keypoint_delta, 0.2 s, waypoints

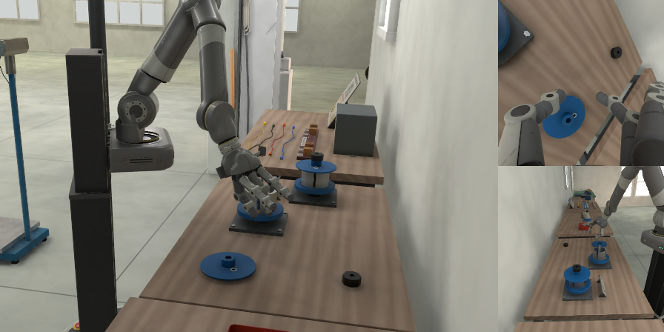R 48 541 1302, 46 86 -22, 46 -44 -77, 55, tips 0 -40 176, 30 119 162, 0 38 178, -30 123 159. Base. Camera 1508, 1 31 95, 100 -4 0

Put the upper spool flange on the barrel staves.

R483508481512497513484506486t500500500i500504497m500500500r500502498 B500500500
